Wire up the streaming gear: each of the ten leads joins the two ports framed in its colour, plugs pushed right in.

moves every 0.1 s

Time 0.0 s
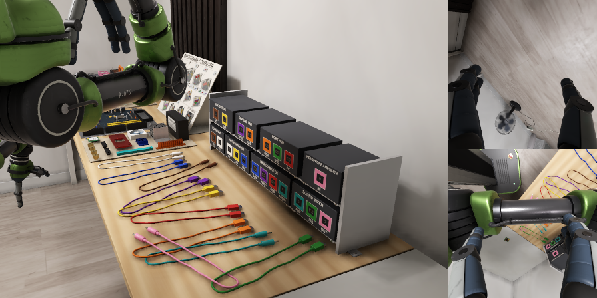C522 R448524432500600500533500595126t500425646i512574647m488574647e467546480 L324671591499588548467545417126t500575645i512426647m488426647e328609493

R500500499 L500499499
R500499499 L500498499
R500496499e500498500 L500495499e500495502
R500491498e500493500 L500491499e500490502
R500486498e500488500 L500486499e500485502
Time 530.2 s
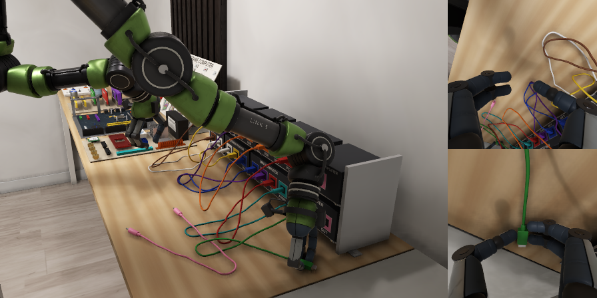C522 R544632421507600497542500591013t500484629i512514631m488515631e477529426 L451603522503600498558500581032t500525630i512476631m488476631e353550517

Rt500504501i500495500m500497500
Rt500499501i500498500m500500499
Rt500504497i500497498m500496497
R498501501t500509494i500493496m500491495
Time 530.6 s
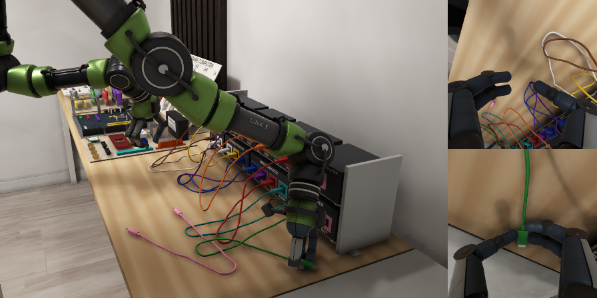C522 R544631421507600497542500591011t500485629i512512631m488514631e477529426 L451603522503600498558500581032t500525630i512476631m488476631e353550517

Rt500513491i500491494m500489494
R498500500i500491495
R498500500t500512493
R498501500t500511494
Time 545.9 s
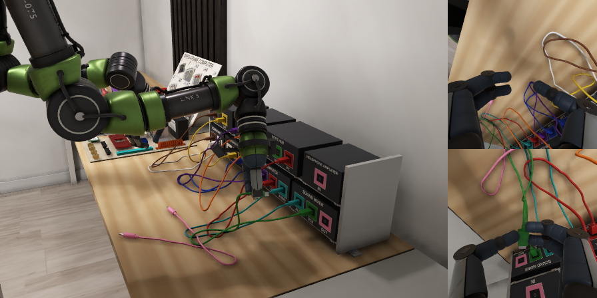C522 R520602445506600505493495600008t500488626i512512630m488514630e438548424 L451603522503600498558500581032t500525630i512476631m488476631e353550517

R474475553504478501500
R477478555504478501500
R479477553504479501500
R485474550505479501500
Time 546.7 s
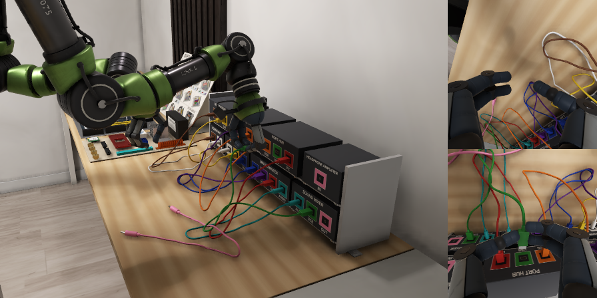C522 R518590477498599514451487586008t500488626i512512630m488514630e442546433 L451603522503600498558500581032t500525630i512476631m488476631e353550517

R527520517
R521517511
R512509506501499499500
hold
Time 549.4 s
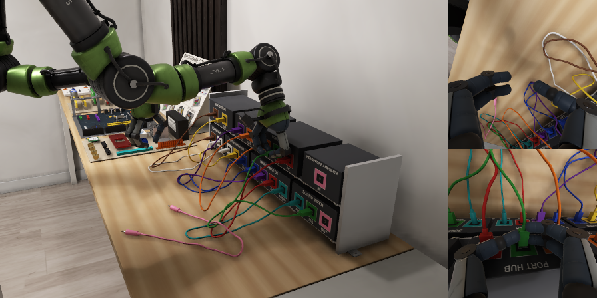C522 R532597484495599514446485583007t500489625i512512630m488514630e455539442 L450603522503600498558500581032t500525630i512476631m488476631e353550517

R511497505m500480488
R513496506
R515496507i500481489
R515496507
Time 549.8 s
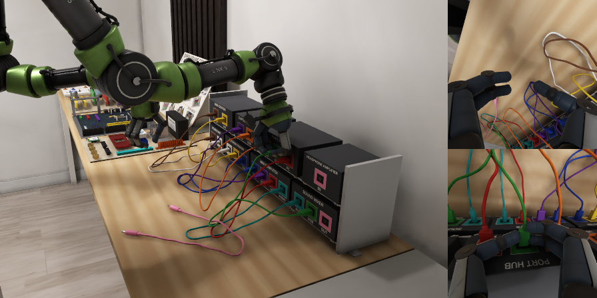C522 R533597485494599514446485583007t500490625i512513630m488514630e457538443 L450603522503600499558499581032t500525630i512476631m488476631e353550517

hold
R515496507
hold
hold
R507498503
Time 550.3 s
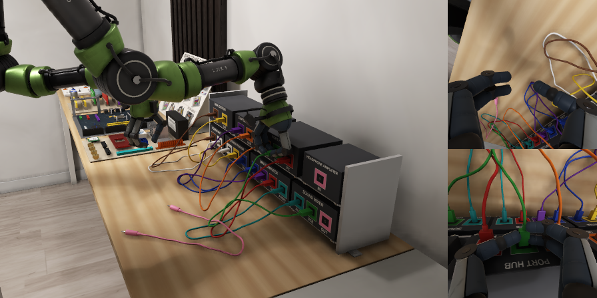C522 R533597485494599514446485583007t500490625i512513630m488514631e457537443 L450602521503600499558499581032t500525630i512476631m488476631e353550517

R499500500
R498501499t500512492i500487492m500486491
Rt500500501i500499498m500497497
Rt500491504i500507501m500505500
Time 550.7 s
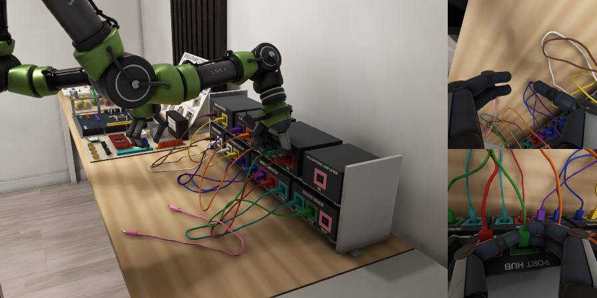C522 R533597485495599515446485583009t500488626i512513629m488515630e455539442 L451603522503600498558500581032t500525630i512476631m488476631e353550517

R499500500t500489504i500508501m500506500
Rt500489504i500508501m500506500
Rt500491503i500505501m500503500
Rt500492503i500501500
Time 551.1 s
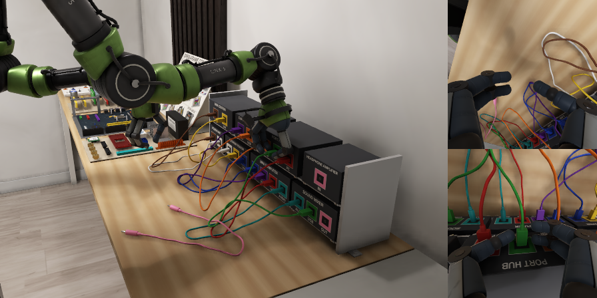C522 R533597485496599514446486583024t500480629i512521630m488520630e455539442 L451603522503600498558500581032t500525630i512476631m488476631e353550517

R499499497i500499500
R496491496501501500500
R492482494501504500500t500499501i500498500m500498500
R484479495501515500500t500508496i500496498m500496498
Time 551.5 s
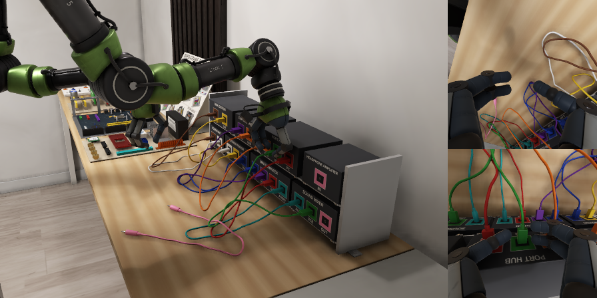C522 R532594484496599515447486584028t500475631i512520630m488520630e454539441 L451603522503600498558500581032t500525630i512476631m488476631e353550517

R476481496501526500500t500518489i500490495m500489495
R468488497504533496500t500503500i500499501m500500501
R464494496508534490500t500504499i500496500m500496500
R463499495513534486500t500493505i500504503m500505503
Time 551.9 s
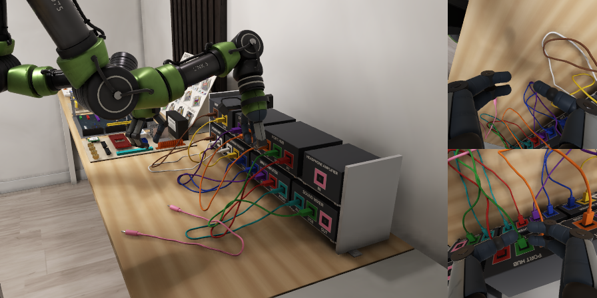C522 R523589483507598519477483596013t500485627i512515629m488515629e447543438 L451603522503600498558500581032t500525630i512476631m488476631e353550517

R465500495518533484500
R469500495521534486500
R472501495522535490500
R475501496523536495500i500501500
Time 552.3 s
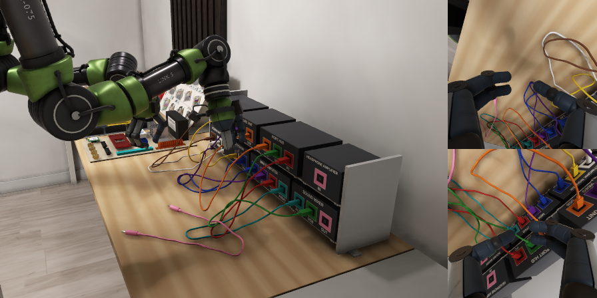C522 R512589482536587533516459590020t500481629i512518630m488518630e431549427 L451603522503600498558500581032t500525630i512476631m488476631e353550517

R478501497523537499500
R480500498522537502500
R481500498522538506500
R482500498520538509500
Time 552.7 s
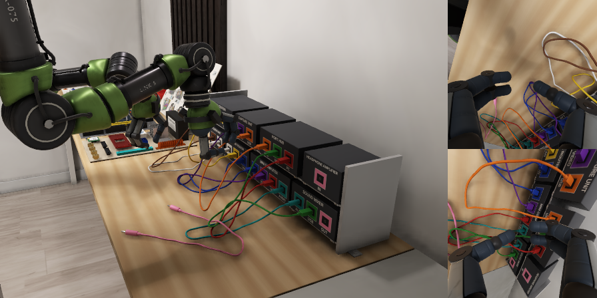C522 R506589482549579536552440561021t500481629i512518630m488518631e422551419 L451603522503600498558500581032t500525630i512476631m488476631e353550517

R483500498519537511500
R483500498518537514500
R483500499516537516500
R483499498514537518500
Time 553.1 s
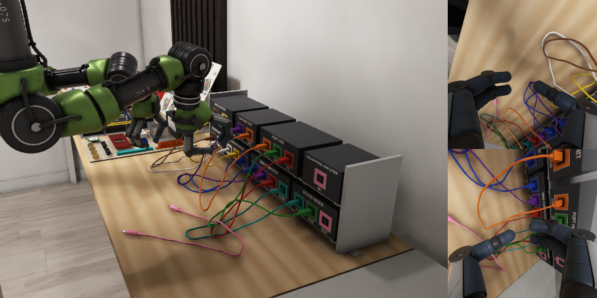C522 R500590481551581530580443519021t500481629i512518630m488518631e419551416 L451603522503600498558500581032t500525630i512476631m488476631e353550517

R484499499513537520500
R484499499511536522500
R483499499508536523500
R482499499505535524500
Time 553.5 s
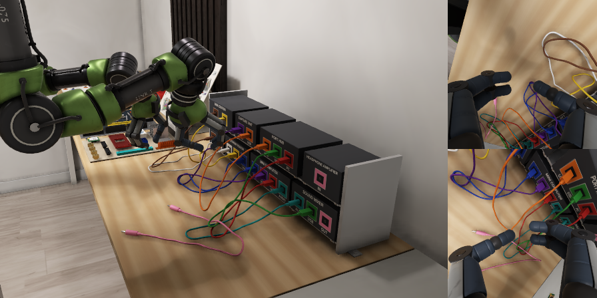C522 R494590481540590520591466475021t500481629i512518630m488518631e419551416 L451603522503600498558500581032t500525630i512476631m488476631e353550517

R481499499502535525500
R479499498498534526500
R477500498494534526500
R476502499491534524500
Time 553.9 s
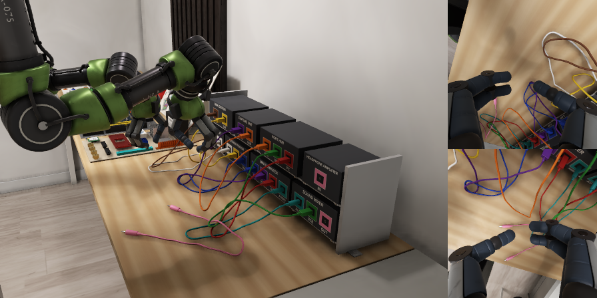C522 R487590480516599505579490440021t500481629i512518630m488518631e422551418 L451603522503600498558500581032t500525630i512476631m488476631e353550517

R476504499490535521500
R476507498494537514500
R478510498498540508500
R479514497501542503500
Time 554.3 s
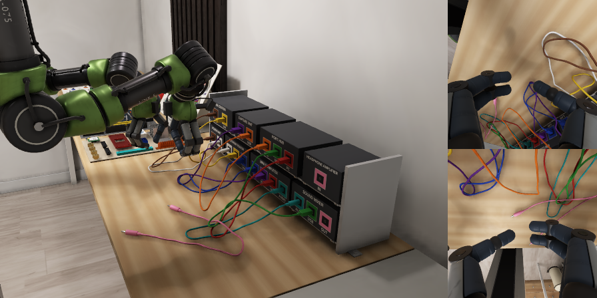C522 R479593479500600495547496412021t500481629i512518630m488518631e420551417 L451603522503600498558500581032t500525630i512476631m488476631e353550517

R483517498502543501500
R486521498502544501500
R490524499503544500500
R493528499503543500500
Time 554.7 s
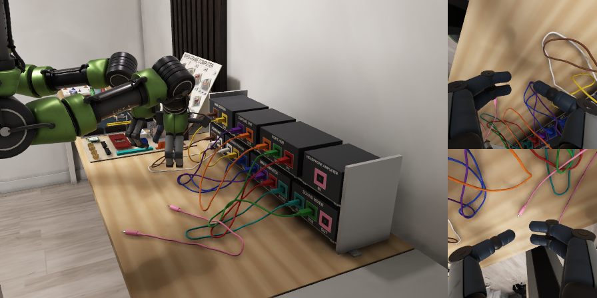C522 R474600479496600499496498400021t500481629i512518630m488518631e410551409 L451603522503600498558500581032t500525630i512476631m488476631e353550517

R496530499503542500500
R498530499502539499500
R499528500502535499500
R499525500502528499500
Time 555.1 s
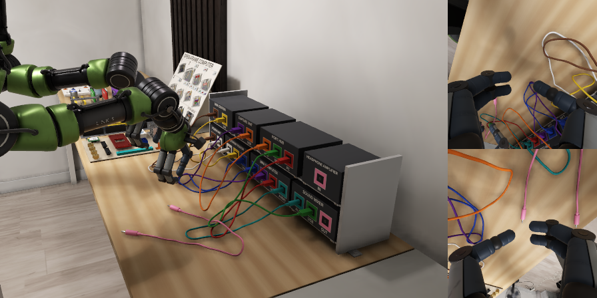C522 R474610479497600502453500412021t500481629i512518630m488518631e405550404 L451603522503600498558500581032t500525630i512476631m488476631e353550517

R499521500502521499500
R499513500501513499500
R499506500
hold
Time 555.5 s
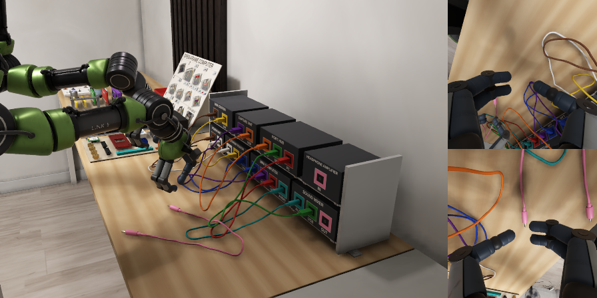C522 R474615479498600504440502420021t500481629i512518630m488518631e404549402 L451603522503600498558500581032t500525630i512476631m488476631e353550517

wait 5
R500500499
hold
hold
hold
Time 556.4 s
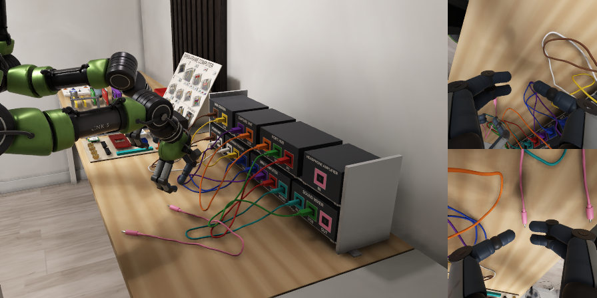C522 R474615479498600504440502420021t500481629i512518630m488518631e404549402 L451603522503600498558500581032t500525630i512476631m488476631e353550517

R499504499499499500500
R498510499
R498519498499500500500
R498526498499501501500
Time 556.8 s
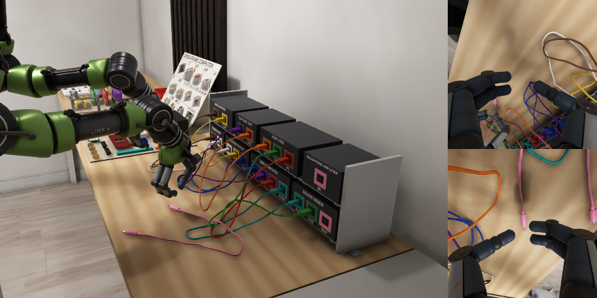C522 R474618478498600503441501420021t500481629i512518630m488518631e404550402 L451603522503600498558500581032t500525630i512476631m488476631e353550517

R498529498500502502500
R499530498501502502500
R499526499501502501500
R499521499
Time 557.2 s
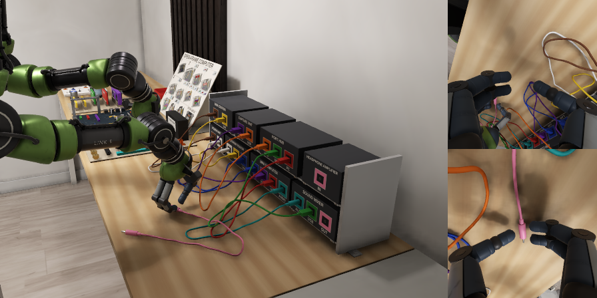C522 R474629478496600503439500421021t500481629i512518630m488518631e406550404 L451603522503600498558500581032t500525630i512476631m488476631e353550517

R499514500
R499509500500500500500
hold
Rt500499501
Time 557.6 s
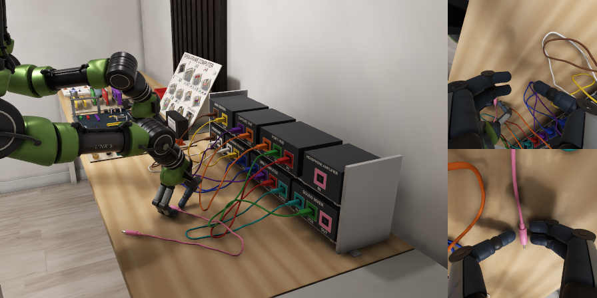C522 R474632478496600503438500421020t500482628i512518630m488518631e406550404 L451603522503600498558500581032t500525630i512476631m488476631e353550517

Rt500498502
hold
hold
R499501499t500497503i500501501
R498499499
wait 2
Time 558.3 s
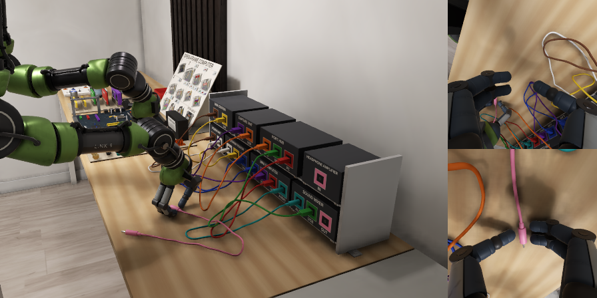C522 R473631478496600503438500421021t500481630i512519631m488518631e406550404 L451603522503600498558500581032t500525630i512476631m488476631e353550517

R498502500t500497502
R498503500
R498504500
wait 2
Rt500502502i500495500m500496500
R498502500t500504501m500495500
Rt500504500i500495500m500495500
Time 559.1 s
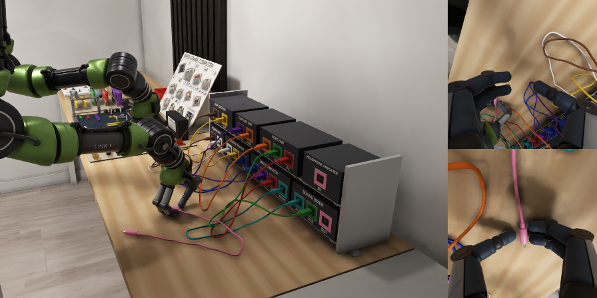C522 R474632478497600504438501421016t500483629i512516631m488516631e406550404 L451603522503600498558500581032t500525630i512476631m488476631e353550517

Rt500505500i500495500m500495500
Rt500505500i500495500m500495500
Ri500495500m500495500
Rt500501500i500498499m500499499
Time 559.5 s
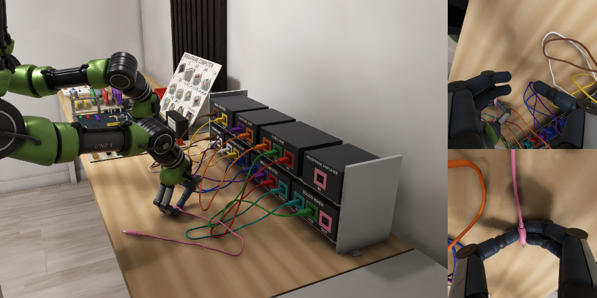C522 R473632478496600504438500421007t500487629i512512631m488512631e406550404 L451603522503600498558500581032t500525630i512476631m488476631e353550517

R498502498t500505497i500496497m500496497
Rt500510493i500493495m500493495
Rt500511493i500492495m500492495
Ri500491496m500492496
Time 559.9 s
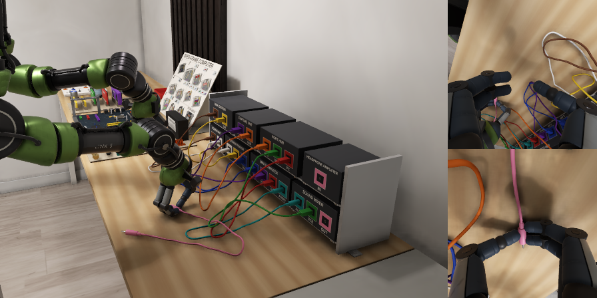C522 R473632478496600503438500421005t500489628i512511630m488511630e406550404 L451603522503600498558500581032t500525630i512476631m488476631e353550517

R499501499
R499502499
hold
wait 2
R499497499
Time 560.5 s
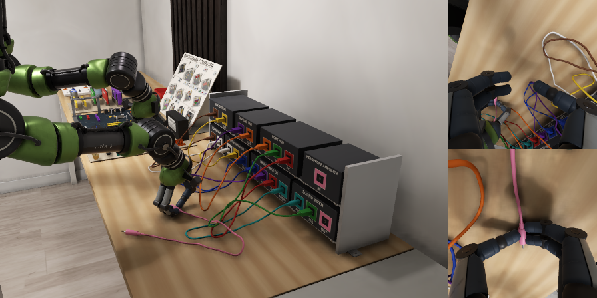C522 R473632478496600503438500421005t500489627i512511630m488511630e407550404 L451603522503600498558500581032t500525630i512476631m488476631e353550517

R498492499499499500500
R499486499499499499500
R499482500499498499500t500505498i500494497m500495498
R499483499500500500500
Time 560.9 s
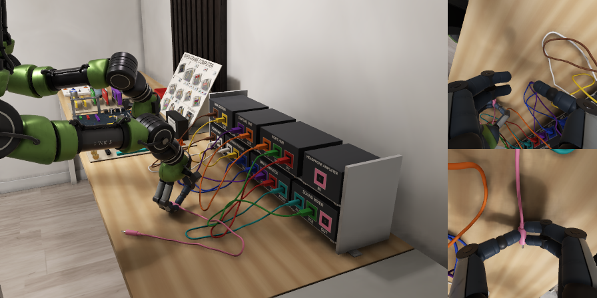C522 R473629478496600502439500421004t500489627i512511630m488510630e406550404 L451603522503600498558500581032t500525630i512476631m488476631e353550517

R499487500501501501500
R500492499t500507497i500493496m500494497
hold
hold
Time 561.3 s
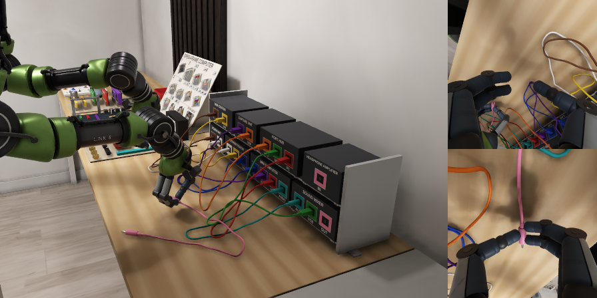C522 R473625478496600503439500421004t500489628i512511631m488510630e405550403 L451603522503600498558500581032t500525630i512476631m488476631e353550517

R499499500
hold
hold
R501497493500496500500
R503495485500490500500
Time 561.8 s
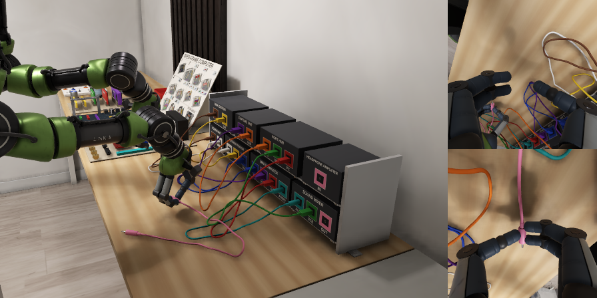C522 R473625477495600503441499420004t500489628i512511631m488510630e405550403 L451603522503600498558500581032t500525630i512476631m488476631e353550517

R505492474499481500500
R507490467499473501500
R510488465499467500500
R512488465499462500500
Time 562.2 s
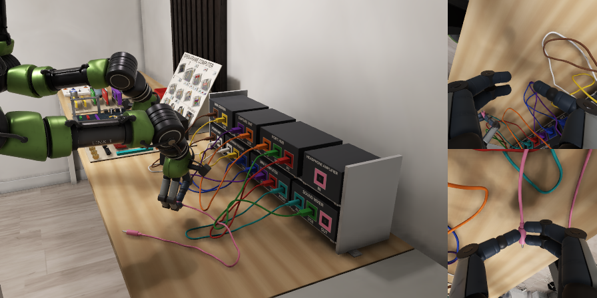C522 R476621466494600500468498405004t500489628i512511631m488510630e401549405 L451603522503600498558500581032t500525630i512476631m488476631e353550517

R513489466499460500500t500507496
R514490467499459500500
R514492468499458500500t500508495i500492495m500493496
R515494469498458500500t500509495i500491495m500492496
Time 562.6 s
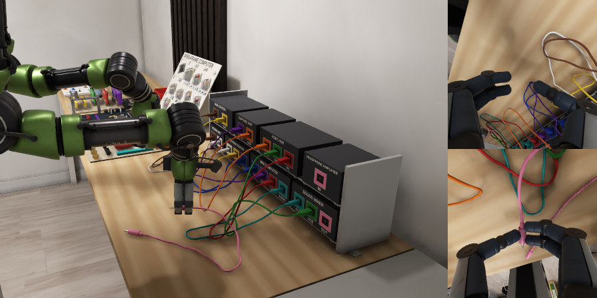C522 R480618456495600497510497401004t500489628i512511630m488510630e405550410 L451603522503600498558500581032t500525630i512476631m488476631e353550517

R515495471498457500500t500510494i500490494
R516496472498458499500
R516496473498458497500m500491495
R517497474498459494500
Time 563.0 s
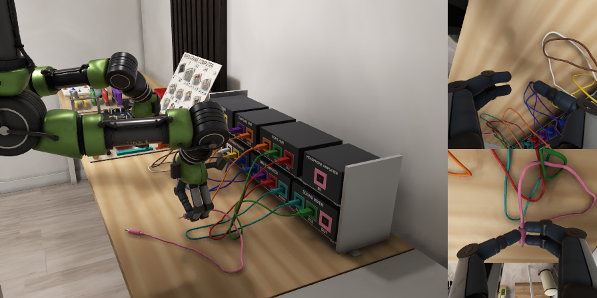C522 R487617445501600493562494421004t500490628i512511630m488510630e413551414 L451603522503600498558500581032t500525630i512476631m488476631e353550517

R516498474498461489500
R516498475497462484500
R516498477496462482500t500506497i500492496m500494497
R516498480495461483500
